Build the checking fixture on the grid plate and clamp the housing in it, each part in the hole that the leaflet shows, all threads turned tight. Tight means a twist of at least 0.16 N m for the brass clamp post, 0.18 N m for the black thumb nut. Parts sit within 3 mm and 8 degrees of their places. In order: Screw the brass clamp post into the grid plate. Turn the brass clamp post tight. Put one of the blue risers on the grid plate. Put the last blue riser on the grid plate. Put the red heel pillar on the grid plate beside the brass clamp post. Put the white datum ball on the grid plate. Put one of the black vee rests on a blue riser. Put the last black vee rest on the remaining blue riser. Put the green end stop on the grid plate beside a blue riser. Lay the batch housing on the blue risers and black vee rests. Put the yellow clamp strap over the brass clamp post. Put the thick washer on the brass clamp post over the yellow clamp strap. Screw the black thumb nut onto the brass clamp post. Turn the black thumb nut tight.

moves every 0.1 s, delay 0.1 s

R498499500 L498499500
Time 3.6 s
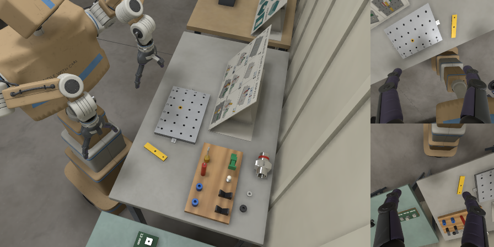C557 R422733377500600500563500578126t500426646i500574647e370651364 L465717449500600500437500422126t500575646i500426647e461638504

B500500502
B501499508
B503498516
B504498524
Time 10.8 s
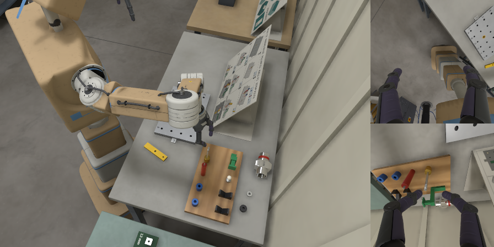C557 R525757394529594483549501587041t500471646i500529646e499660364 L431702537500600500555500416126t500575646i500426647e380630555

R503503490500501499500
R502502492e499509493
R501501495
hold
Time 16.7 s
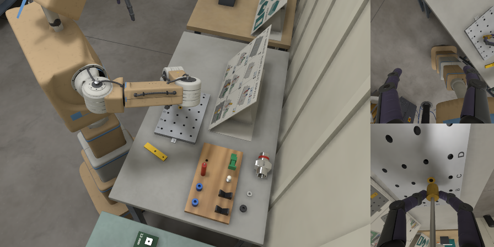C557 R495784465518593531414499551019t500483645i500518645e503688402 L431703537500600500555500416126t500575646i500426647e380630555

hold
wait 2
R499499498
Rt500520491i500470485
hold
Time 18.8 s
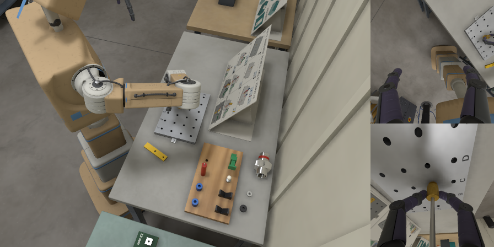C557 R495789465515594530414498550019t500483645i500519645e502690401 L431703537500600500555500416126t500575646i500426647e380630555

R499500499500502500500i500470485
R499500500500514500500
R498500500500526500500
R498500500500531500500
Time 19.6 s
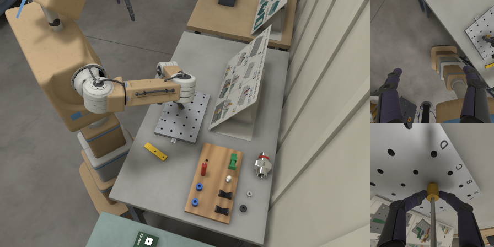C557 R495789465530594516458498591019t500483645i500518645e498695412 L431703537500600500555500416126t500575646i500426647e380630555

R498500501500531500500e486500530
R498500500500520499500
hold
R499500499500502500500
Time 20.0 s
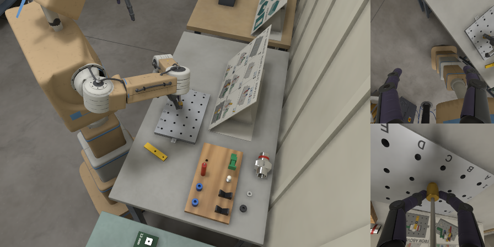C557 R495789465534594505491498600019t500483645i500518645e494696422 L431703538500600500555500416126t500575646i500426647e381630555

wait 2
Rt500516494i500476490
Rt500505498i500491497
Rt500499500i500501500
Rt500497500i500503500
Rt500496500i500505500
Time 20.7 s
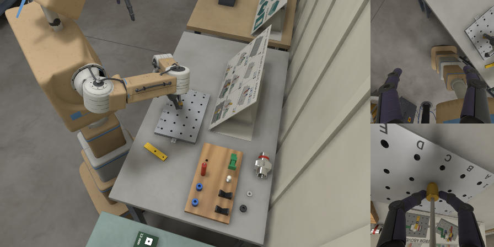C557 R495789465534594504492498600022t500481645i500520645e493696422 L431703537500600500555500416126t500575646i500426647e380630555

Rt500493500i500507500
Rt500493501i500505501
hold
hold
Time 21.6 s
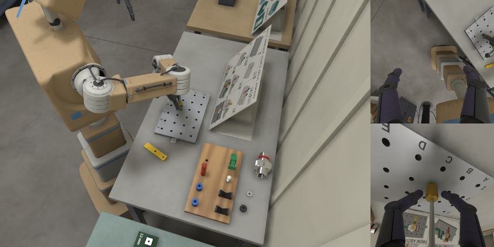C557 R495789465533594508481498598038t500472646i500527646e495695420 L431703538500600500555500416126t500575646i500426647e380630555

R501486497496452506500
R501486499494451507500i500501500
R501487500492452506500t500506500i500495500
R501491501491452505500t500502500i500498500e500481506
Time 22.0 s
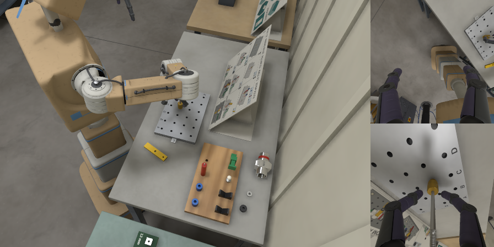C557 R495783464516597520422499563038t500472646i500527646e501686408 L431702537500600500555500416126t500575646i500426647e380630555

R501495501491451503500t500505498i500492498e497484515
R500497501491452501500t500505500i500496500e494488523
R500498501490451499500t500504500
R500497501490451497500t500503501i500498501
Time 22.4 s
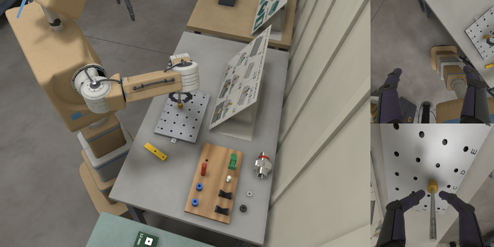C557 R495782465499599512400500498026t500478645i500521645e500679413 L431703537500600500555500416126t500575646i500426647e380630555

R498498500492453496500t500503500i500496500
R498499500495453497500e492498517 Le502501500
R499499499498452498500t500507498i500491497e497503507
R500499498500451500500t500502500i500498500e500503501
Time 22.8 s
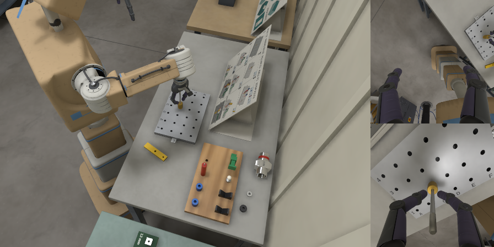C557 R495781465500600500425500433019t500482646i500518646e496676423 L431703538500600500555500416126t500575646i500426647e380630555

R499499499500451500500t500505499i500493498
R499499499500452500500t500497501i500503502e499501502 Le502501498
R499498499500451500500
R499499499500452500500t500497501e500503499 Le502501499
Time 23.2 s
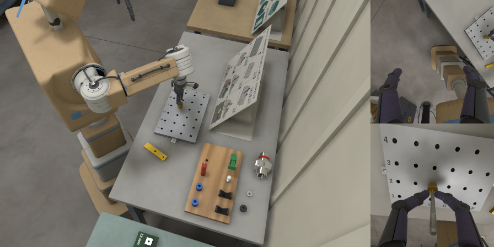C557 R495781465500600500488500401010t500486645i500512645e496676423 L431703537500600500555500416126t500575646i500426647e380630555

R499499499500452500500
R499499498500452500500e500503500
R499498499501451500500t500505500i500495500
R499499499501452500500e501502499
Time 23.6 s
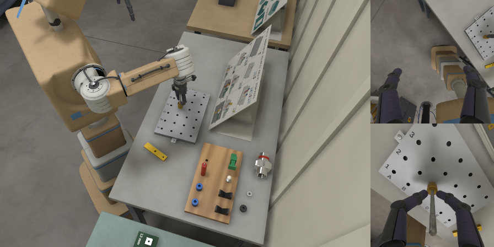C557 R495781465500600500555500417017t500483646i500516647e496676423 L431703537500600500555500416126t500575646i500426647e380630555

R499499499500455500500t500505500i500495500
R499499499500472500500t500505500i500495500
R499498499500490500500t500505500i500495500
R499498499500498500500t500503500i500499500
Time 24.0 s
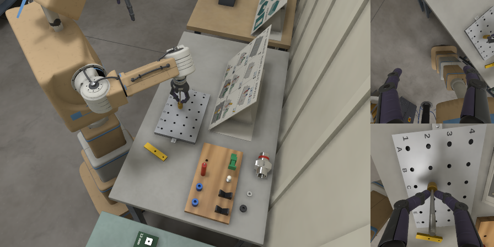C557 R495781465500600500592500462006t500489646i500511647e496675423 L431703537500600500555500416126t500575646i500426647e380630555

Rt500503498i500493497
R500499499500504500500t500507496i500487493
R500499499500524500500t500510495i500482491
R499499499500546500500t500510495i500484492
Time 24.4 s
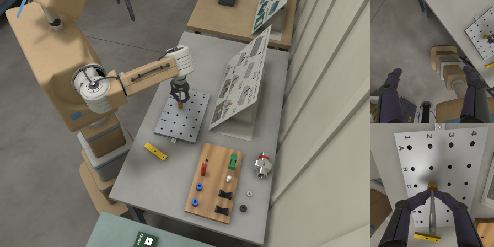C557 R495781465500600500592500462003t500490646i500510647e496675424 L431703537500600500555500416126t500575646i500426647e380630555

R499498499500557499500i500484493
R499498498500559499500
R498498498500560500500
R498498499500559500500
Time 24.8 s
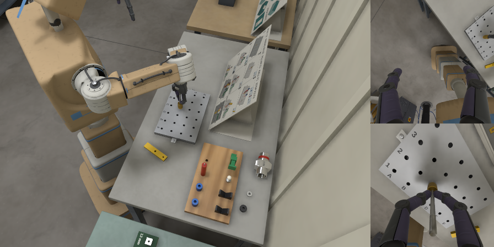C557 R495781465501600500541500409002t500491645i500509646e497680421 L431703537500600500555500416126t500575646i500426647e380630555

R498498499500559500500
R498498499500558500500
R498499500500559500500
R498498500500560500500
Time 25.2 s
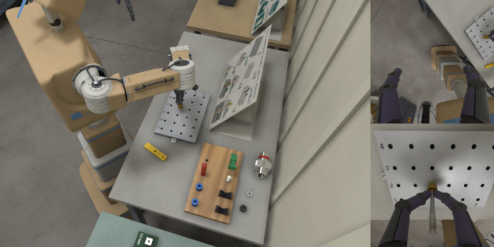C557 R496782465500600499458499409002t500491645i500509646e498685419 L431703537500600500555500416126t500575646i500426647e380630555

R498498500501559500500e500507499
R498499501500559500500
R499498501500558500500e499500502
R499498501500559499500
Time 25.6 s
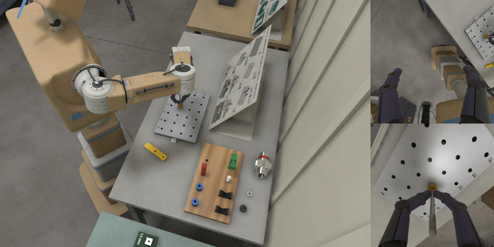C557 R495782465500600499404499473002t500491645i500509646e498689417 L431703537500600500555500416126t500575646i500426647e380630555

R499498501500559499500e499498501
R499498501501559500500
R500498501501558500500e499501503
R500498501500560500500e499497502
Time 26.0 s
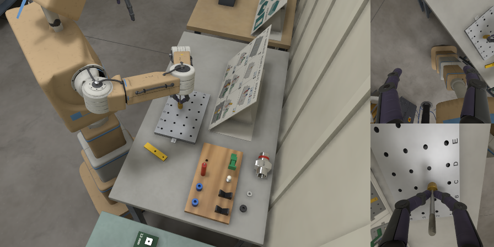C557 R495782465500600500417500556002t500490645i500509646e498690417 L431702537500600500555500416126t500575646i500426647e380630555

R500498501500559500500e499498503
R500498500500558500500e500498500
R500498500500558499500
R500498500500560499500t500508497i500489495e499500501
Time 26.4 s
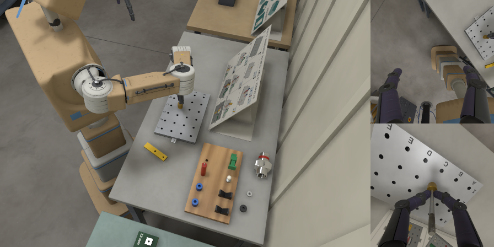C557 R495782465499600500488500599002t500490646i500509646e498689417 L431703537500600500555500416126t500575646i500426647e380630555

R500498499501560500500t500503499i500496499
R500498499501551500500t500499500i500501500
R500499499500510500500t500497500i500503500
R499499499500467500500t500495500i500505500e500490505
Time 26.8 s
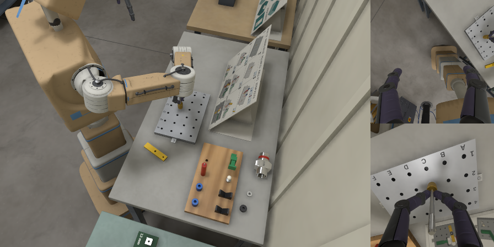C557 R495782465500600500565500576004t500489646i500509647e498691416 L431703537500600500555500416126t500575646i500426647e380630555

R499499499500443499500t500494500i500507500
R499498499500438499500t500496500i500505500
R499498499500438500500t500499500
R499498499500439500500
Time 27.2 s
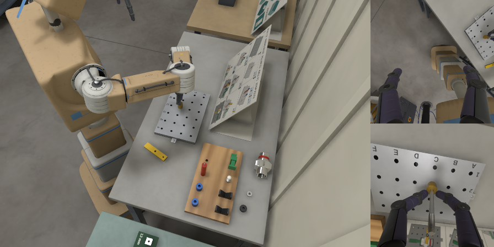C557 R495782465500600500505500600016t500483646i500515647e498687418 L431703537500600500555500416126t500575646i500426647e380630555

R499499499500438500500e498487508
R499499499500440500500
R499498499500440500500
R499498499500439500500
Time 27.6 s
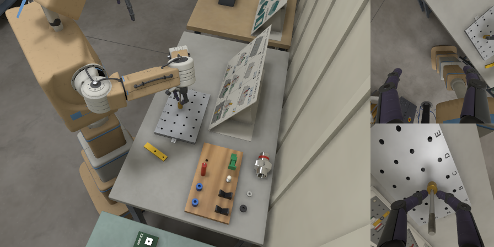C557 R495782465500600500425500566017t500483646i500516647e497682420 L431703537500600500555500416126t500575646i500426647e380630555

R500498499500440500500e496486510
R499499498500439500500e496490508 Le503500499
R499499499500438500500e498495506
R499499499500439500500e498500503
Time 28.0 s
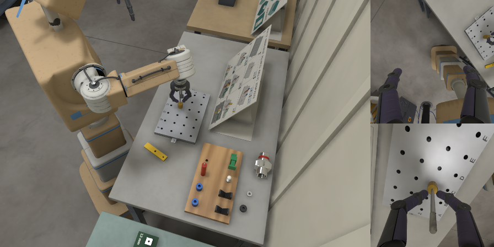C557 R495782465500600500402500482017t500483646i500516647e496676423 L431703537500600500555500416126t500575646i500426647e380629555

R499498498500439500500e500501501
R499498498500440500500e499501501
R499499499500440500500e499501501 Le502501500
R499499499500439500500e499501501 Le501501500
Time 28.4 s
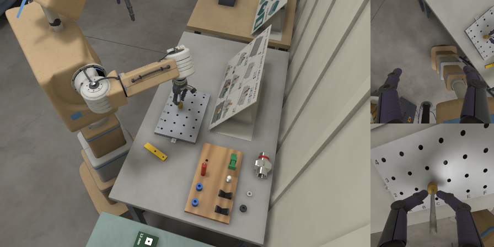C557 R495782465500600500452499412017t500483646i500516647e496676423 L431703537500600500555500416126t500575646i500426647e380630555

R499499499500439500500e500502500 Le501501500
R499499499500438500500e500500500 Le502500499
R499499499501438500500e499499501
R499498499501439500500t500505500i500495500e500501500 Le502500499
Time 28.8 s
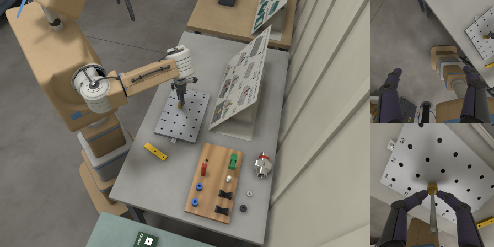C557 R495782465500600499539500408017t500483646i500516647e496676423 L431703537500600500555500416126t500575646i500426647e380630555

R499498499500440500500
R500499499500442500500t500505500i500495500
R500499499500463500500t500505500i500495500
R499498499500486500500t500505500i500495500
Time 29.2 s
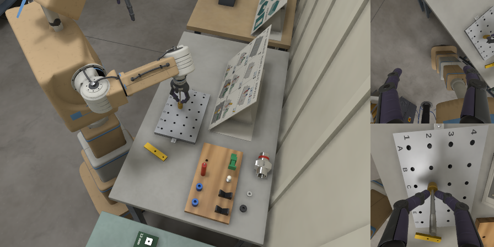C557 R495782465500600500596500471008t500488646i500512647e495674424 L431703537500600500555500416126t500575646i500426647e380629555

Rt500500499i500495500
Rt500503498i500495497
R500499499501505500500t500507496i500489494
R499499499501525500500t500512495i500484492
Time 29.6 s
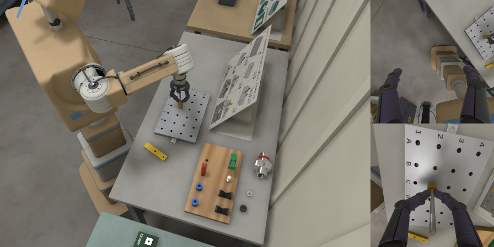C557 R495782465500600500599500483005t500489646i500510647e495673425 L431703537500600500555500416126t500575646i500426647e380629555

R499498499500547500500t500512495
R499498498500558500500
R499498498500561500500
R499499499500561500500t500510496
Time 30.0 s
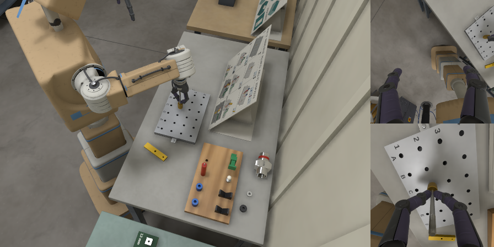C557 R495782465500600500573500432002t500491646i500509646e496677422 L431703537500600500555500416126t500575646i500426647e380629555

R498499499500561500500
R498498499500562500500
R498499499500560500500
R498499500500561500500
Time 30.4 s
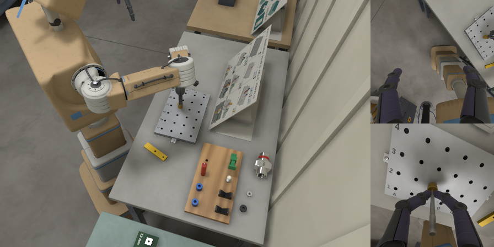C557 R495782465500600500493500400002t500491646i500510647e498683419 L431703537500600500555500416126t500575646i500426647e380629555

R498498500500560500500
R498499500500562500500
R498499500500562500500e498509502
R499498500500561500500e499502502
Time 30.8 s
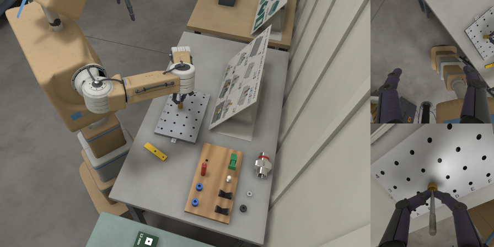C557 R495782465500600500418500443002t500491646i500510647e498689417 L431703537500600500555500416126t500575646i500426647e380629555

R499499501500561500500e499499502
R499499501500560500500
R499498501500561500500e499499501
R499498500500560500500
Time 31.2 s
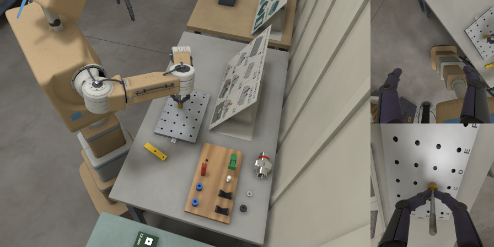C557 R495782465500600499404500529002t500491646i500510647e497690417 L431703537500600500555500416126t500575646i500426647e380630555

R499499501500561499500e498500502
R499499500501561499500e500497501
R500498500501561500500
R500498500500560500500e499501502
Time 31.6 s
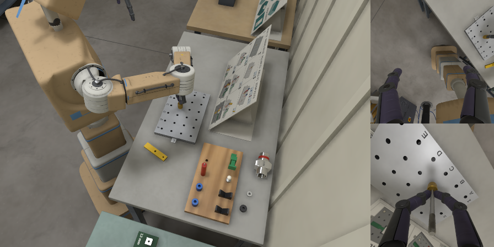C557 R495782465500600500463500593002t500491646i500509646e497689417 L431702537500600500555500416126t500575646i500426647e380629555

R500499500500560500500t500508496i500488494e499498503
R500499500500561499500t500503499i500496498e499499502
R500498499501554500500t500499500i500501500
R500499499501512500500t500497500i500504500
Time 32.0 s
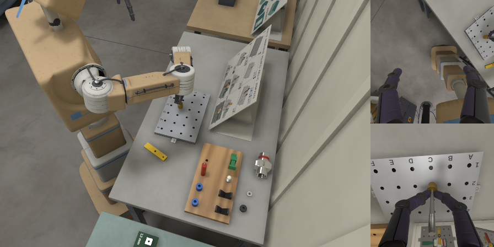C557 R495782465500600500548500588003t500490646i500509646e497690417 L431703537500600500555500416126t500575646i500426647e380629555

R499499499500466500500t500496499i500505500e500491505
R499499500500443500500t500494499i500507500
R499498499500439500500i500505500
R498498499500438500500t500498500
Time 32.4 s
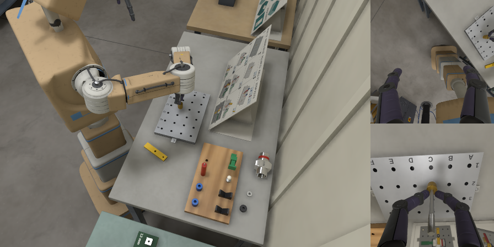C557 R495782465500600500526500597012t500485646i500514646e498688418 L431703537500600500555500416126t500575646i500426647e380630555

R498498499500438500500
R499499499500438500500
R500499499500439500500
R500498499500440500500
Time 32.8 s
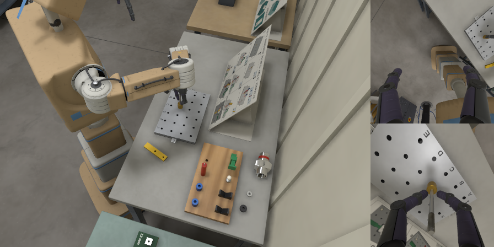C557 R495782465500600500439500579017t500483646i500517646e497683420 L431703537500600500555500416126t500575646i500426647e380630555

R499498499500439500500e496486508
R499498499500439500500
R499499499500440500500
R499499498500440500500e499497504
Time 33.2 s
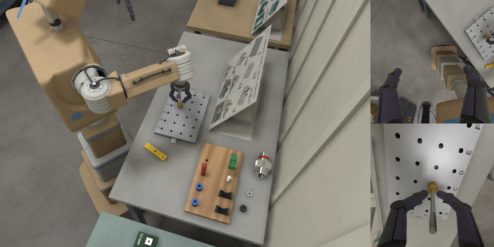C557 R495782465500600500400500501017t500483646i500517646e496678423 L431703537500600500555500416126t500575646i500426647e380630555

R499498499500439500500e500501500 Le502501500
R499499498500439500500
R499499499500439500500e499500501 Le503501500
R499499499500439500500e500503499 Le504501500
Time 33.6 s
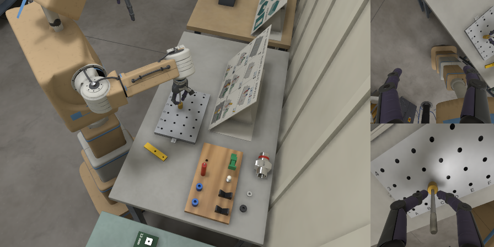C557 R495782465500600500436500423017t500483646i500517646e496676424 L431703537500600500555500416126t500575646i500426647e380630555

R499499499500440500500e499502501
R499499499500439500500e500500501 Le502502500
R499498498500439500500e500500501
R499498498500438500500e501502499 Le502499500
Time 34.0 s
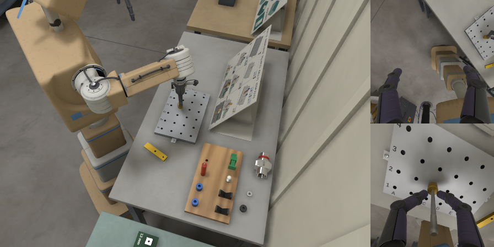C557 R495782465500600500519499402017t500483646i500517646e496676423 L431703537500600500555500416126t500575646i500426647e380630555

R499499499500439500500t500504500i500496500e499502501
R500499499500438500500e499500502
R500498499501442500500t500504500i500496500
R499499499500464500500t500504500i500495500
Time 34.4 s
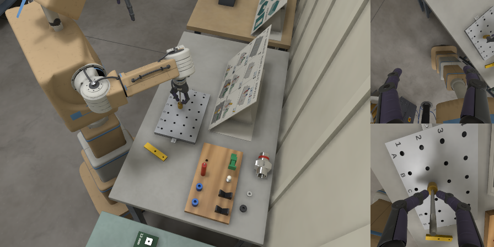C557 R495782465500600500589500455012t500486646i500515646e496676423 L431703537500600500555500416126t500575646i500426647e380630555

R499498499500487500500t500504500
Rt500504500i500495500
Rt500499500i500498500
R500499499500504500500t500504498i500494497
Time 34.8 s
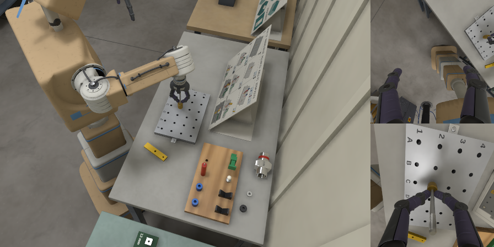C557 R495782465500600500599500486005t500489646i500511647e495674424 L431703537500600500555500416126t500575646i500426647e380630555

R499499499500525500500t500508496i500489494
R499499499500548500500t500512495i500485493
R499499499500559500500
R499499499501560500500
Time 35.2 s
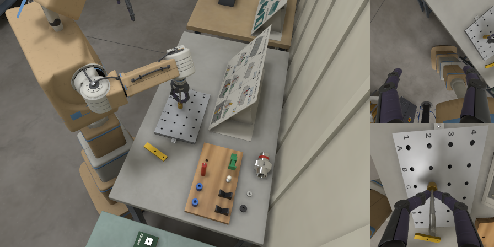C557 R495782465500600500588500452003t500490645i500509646e496677423 L431703537500600500555500416126t500575646i500426647e380630555

R499499499500561500500t500509496
R499498499500563500500
R499498499500561500500
R498499499500561500500
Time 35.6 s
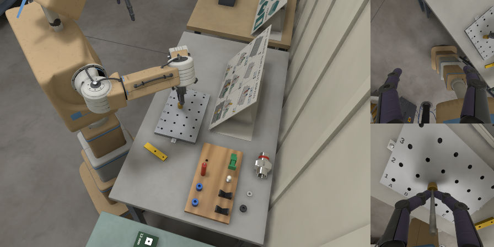C557 R495782465500600500518500402002t500491645i500510646e497683420 L431703537500600500555500416126t500575646i500426647e380630555

R498499499500560500500
R498499500500561500500
R499499500500561500500
R499498500500561500500e499504501
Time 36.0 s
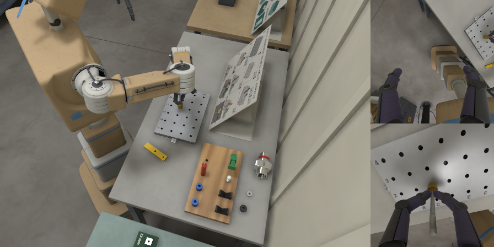C557 R495782465500600500434500425002t500491645i500510646e498689417 L431703537500600500555500416126t500575646i500426647e380630555

R498498500500561500500e499498504
R499499500500561500500e499499504
R499499500500561500500e499499503
R499498500500562500500
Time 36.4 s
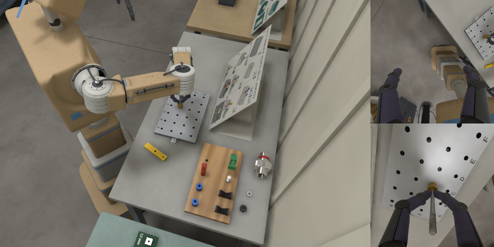C557 R495782465500600500400500505002t500491645i500510646e498690417 L431702537500600500555500416126t500575646i500426647e380630555

R499498500500562500500e499501502
R499499500500561500500e499499502
R499499500500562500500e499500503
R499498500500562500500e499501503
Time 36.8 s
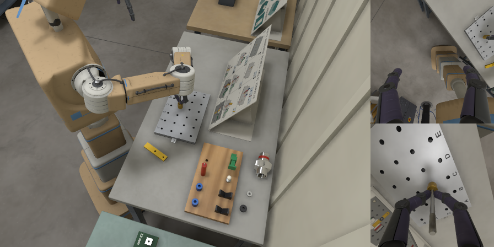C557 R495782465499600500441500581002t500491645i500509646e497690417 L431703537500600500555500416126t500575646i500426647e380630555

R500498500500562499500e499501501
R500499500500561499500t500508497i500489496e499500501
R500499500501561500500t500503499i500496499e500501500
R500498499501553500500t500499500i500501500e501497501
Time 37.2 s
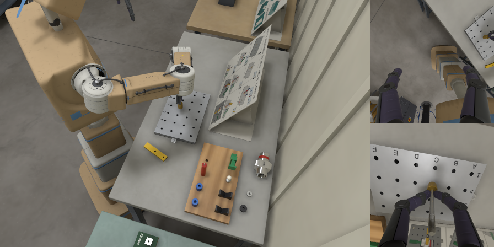C557 R495782465500600500528500596002t500490646i500509646e497690417 L431703537500600500555500416126t500575646i500426647e380630555

R500499499500512500500t500497500i500504500
R500499499500466500500t500496500i500505500
R499499499500444500500t500495500i500506500
R498498499500440500500
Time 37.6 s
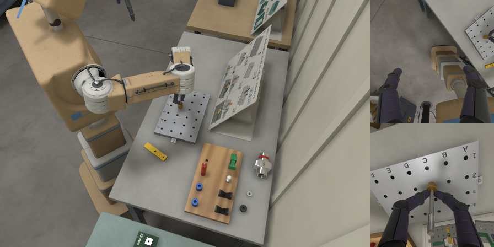C557 R495782465500600500545500589009t500486646i500512646e498688418 L431703537500600500555500416126t500575646i500426647e380630555

R499498498500439500500
R499498498500438500500
R499499499500438500500
R499499499500438500500e497487510
